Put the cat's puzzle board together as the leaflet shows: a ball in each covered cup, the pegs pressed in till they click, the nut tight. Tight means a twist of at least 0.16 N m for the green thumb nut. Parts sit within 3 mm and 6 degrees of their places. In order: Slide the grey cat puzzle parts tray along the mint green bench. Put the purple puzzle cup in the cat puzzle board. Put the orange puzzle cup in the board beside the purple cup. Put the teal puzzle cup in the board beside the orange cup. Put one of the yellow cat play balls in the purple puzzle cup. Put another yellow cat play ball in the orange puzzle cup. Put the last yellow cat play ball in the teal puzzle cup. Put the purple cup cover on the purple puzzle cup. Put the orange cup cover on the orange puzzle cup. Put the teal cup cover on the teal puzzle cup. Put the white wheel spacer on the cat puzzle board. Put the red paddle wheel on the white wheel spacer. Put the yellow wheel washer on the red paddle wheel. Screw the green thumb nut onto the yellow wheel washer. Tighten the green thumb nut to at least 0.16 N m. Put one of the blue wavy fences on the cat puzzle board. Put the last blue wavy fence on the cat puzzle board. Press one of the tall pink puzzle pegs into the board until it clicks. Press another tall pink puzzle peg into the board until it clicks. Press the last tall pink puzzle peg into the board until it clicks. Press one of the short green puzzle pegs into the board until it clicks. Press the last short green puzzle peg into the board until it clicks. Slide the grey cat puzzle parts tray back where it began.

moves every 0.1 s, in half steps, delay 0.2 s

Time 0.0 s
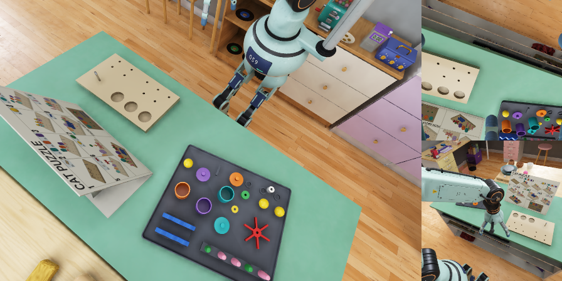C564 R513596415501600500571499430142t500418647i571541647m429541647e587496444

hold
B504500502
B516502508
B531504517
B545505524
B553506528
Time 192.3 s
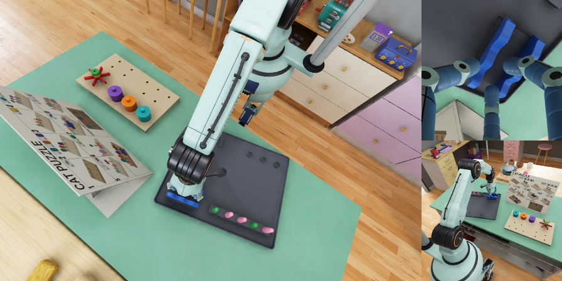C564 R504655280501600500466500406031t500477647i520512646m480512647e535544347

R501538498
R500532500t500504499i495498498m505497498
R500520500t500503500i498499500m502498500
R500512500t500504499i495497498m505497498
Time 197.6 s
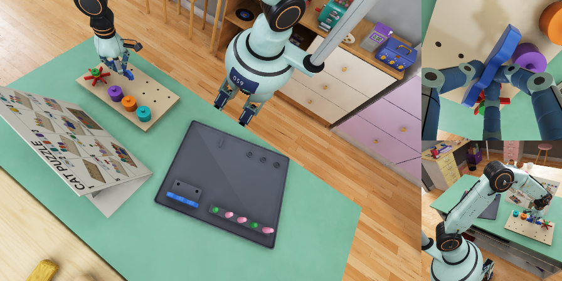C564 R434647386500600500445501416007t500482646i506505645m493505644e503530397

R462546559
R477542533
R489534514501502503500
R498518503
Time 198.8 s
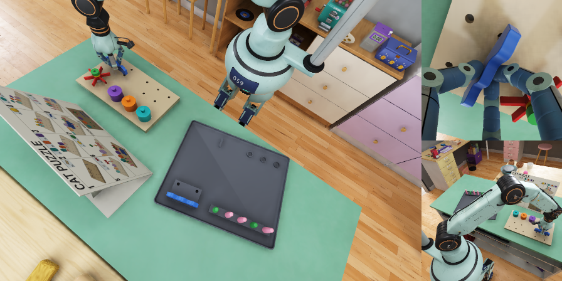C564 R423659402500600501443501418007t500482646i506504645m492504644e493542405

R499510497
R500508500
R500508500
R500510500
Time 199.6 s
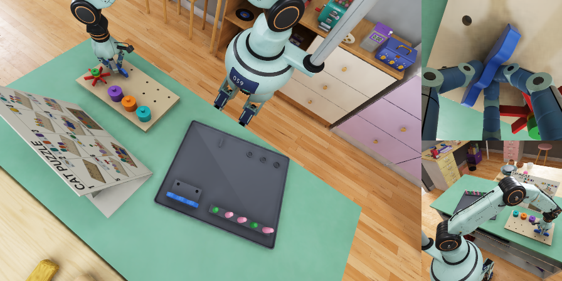C564 R423663401502600505443505418007t500481646i506504645m492504644e491546404

Ri496490495m501493498
hold
hold
R500500500
hold
hold
hold
R500500500
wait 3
Rt500510496i496494497m501496499
Rt500503499i499498499m500499500
Rt500499500i501501500m499501500
Rt500497500i503501500m497501500
Rt500495500i506503500m494503500
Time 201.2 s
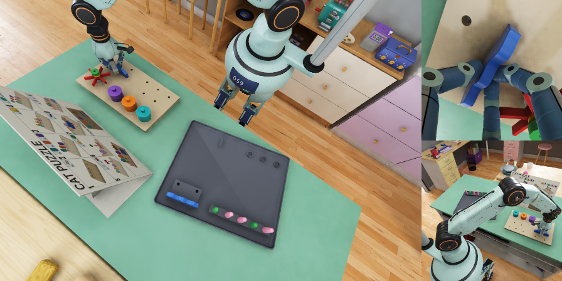C564 R423664401502600505443505418008t500481646i506504645m492504644e491547404

Rt500489500i518509501m485508502
Rt500491500
Rt500497500i512506501
Rt500502500
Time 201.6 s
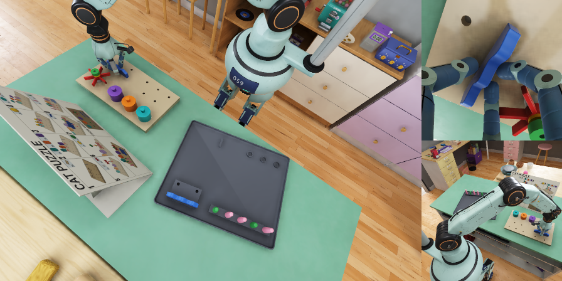C564 R423664401502600505443505418028t500472647i516510645m483509645e491547404

hold
hold
hold
R500488500
R501476498
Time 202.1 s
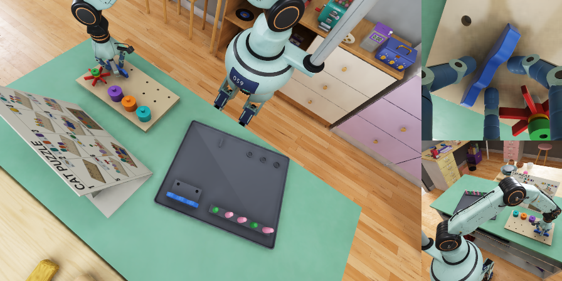C564 R423664401502600505443505418039t500472646i524514646m476513646e491547404

R503460495
R508452486t500504500i497498500m503498500
R522456464500498500500t500503499i497498499m503498499
R536470437t500503500i497498500m503499500
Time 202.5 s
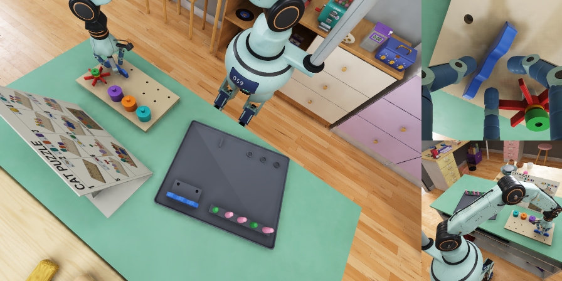C564 R423659401502600505443505418039t500473646i524514646m476513646e492544404

R545478418500496500500t500503499i496498499m504498499
R551484409498496499500t500501501i499500501m501500501
R553486408498496499500t500503499i496498499m504497499
R553488406498496499500t500499501i501501501m499501501
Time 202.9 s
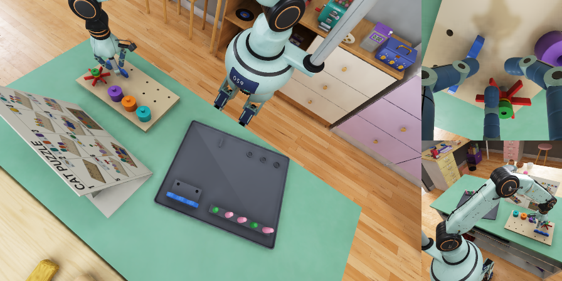C564 R430651389501600505445505417031t500476646i520512646m480512646e499536398

R553492406498494499500i501500501
R554494407498494499500i502501501
R554494407498494499500
R553496406498494499500
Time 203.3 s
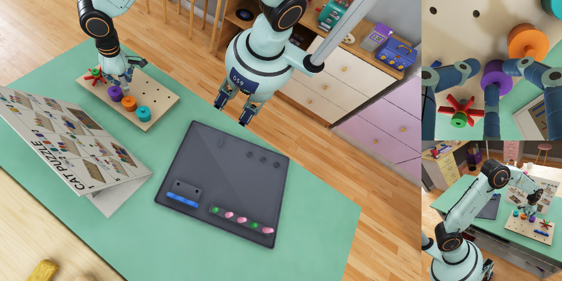C564 R442649368501600504448504415029t500477646i519512646m481511646e506531388

R553496406498494499500
R552496407497494498500
R554498407496494500500
R556500405497494501500
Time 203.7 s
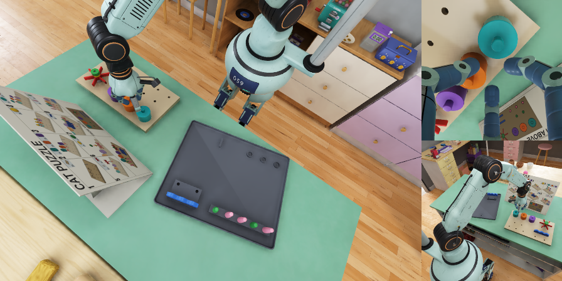C564 R454648348501600504452504412031t500476647i520512647m480512647e513529379

R554500404498494499500
R553500406498494499500
R553500406498494499500
R554502407498494499500
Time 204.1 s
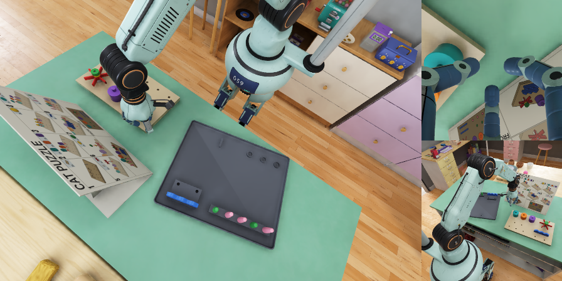C564 R466647327501600503456503410031t500476647i520512647m480512647e519531370

R556504405497494501500
R554504404496494500500
R552506407497494498500
R553508406498496499500
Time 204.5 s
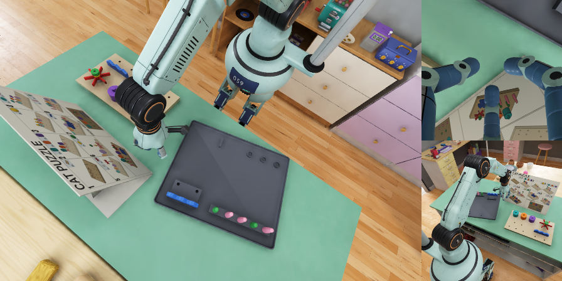C564 R479648307500600502460502408031t500476647i520512647m480512647e524535361

R554508407497496501500
R553510408497496501500
R547516416497496501500
R539520428
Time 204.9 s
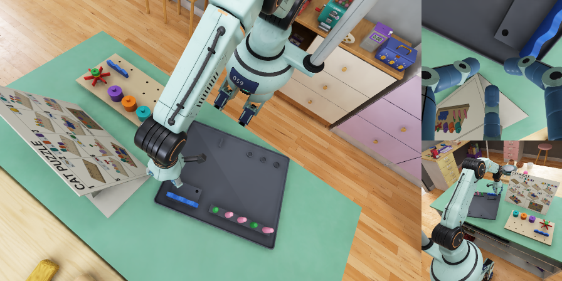C564 R491649286501600501463501407031t500476647i520512647m480512647e530543351

R527522451498498499500
R514522473
R505514491
R501504498
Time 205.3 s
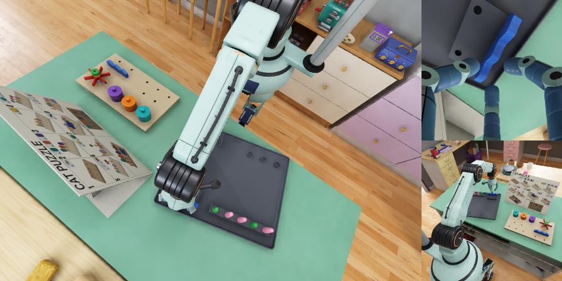C564 R500653271501600501465501406031t500476647i520512647m480512647e533554343

hold
hold
R500510500
R500522500
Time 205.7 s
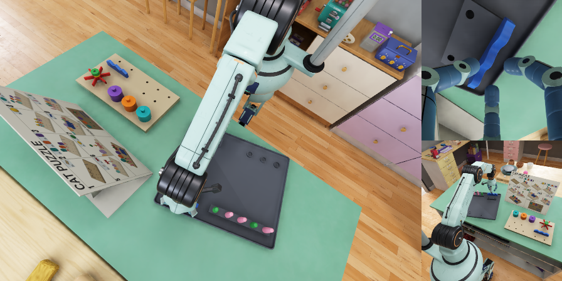C564 R500655270501600500466500406031t500476647i520512647m480512647e534556342

R500532500502500501500
R500538500t500501500i499500500
R500532500t500505498i495497498m505497498
R500522500t500503500i498498500m502498500
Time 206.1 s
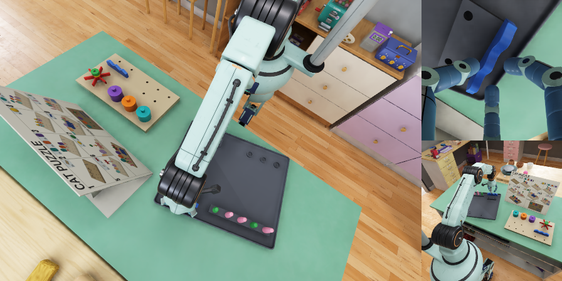C564 R500659270501600500466501406031t500476647i520512647m480512647e533558341

R500512500t500504499i495497498m505497498
Rt500499501i501500501m499500501
Ri500500501m499500501
Rt500504500i498499501m502499501
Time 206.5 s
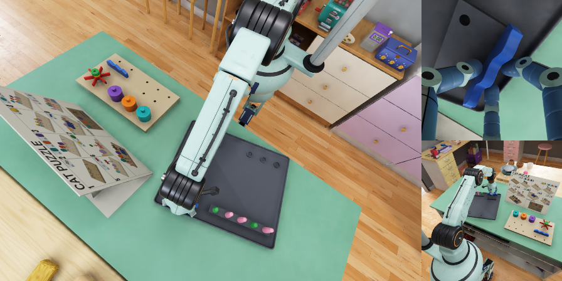C564 R500664270500600501466501406024t500480646i517510646m483510646e533562340

Rt500505500i496498500m504498500
Rt500505500i495497500
Rt500499500i495497500m504498500
Rt500499500i500500499m504497500
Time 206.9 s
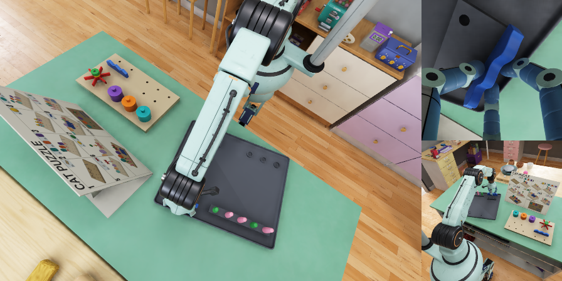C564 R500664270500600501466501406019t500483647i515509647m485509647e533562340

Ri501500499m504497500
Rm505497500
Rm505497499
Rt500503498i498499499m503498498
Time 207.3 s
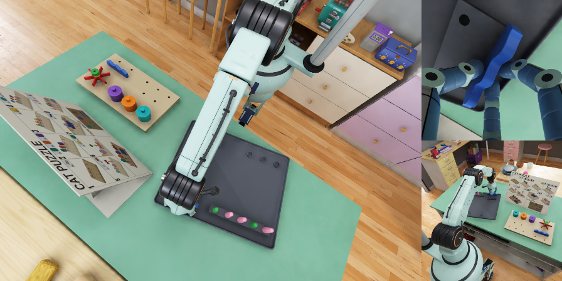C564 R500664270500600501466501406017t500481647i514508646m488507647e533562340

Rt500508496i492496496m507495495
Rt500513494i487493493m511492492
Rt500513494i488492493m512490491
Ri493493496m510490493
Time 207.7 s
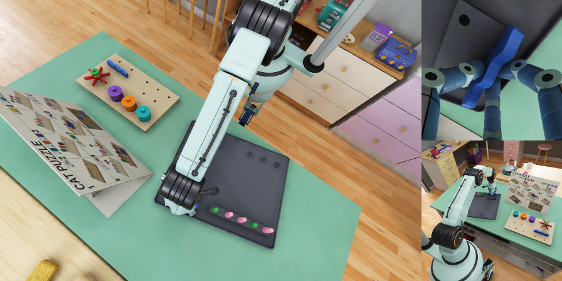C564 R500664270500600501466501406012t500483646i511507645m492507646e533562340

Ri496494497
Rt500512495i496494497m508490494
Ri496493497
hold
R500498500m507489494
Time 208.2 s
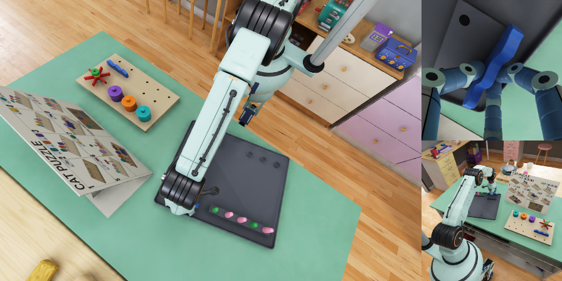C564 R500664270500600501466501406008t500483646i508506643m494506645e533562340

R500490500
R500480500
R498468503i497493497m506488494
R494460513
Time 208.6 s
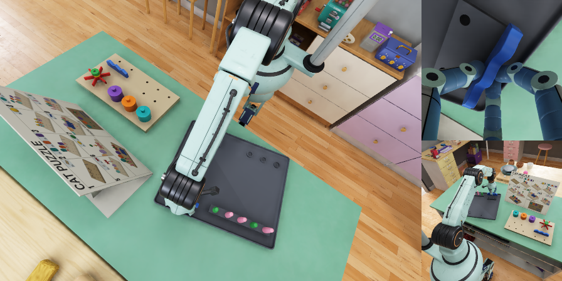C564 R500664270500600501466501406008t500483646i508506644m494506645e533561340

R483452536
R470450561500502500500
R461456579500504500500
R458464589500504500500t500513493i498493497m505488494
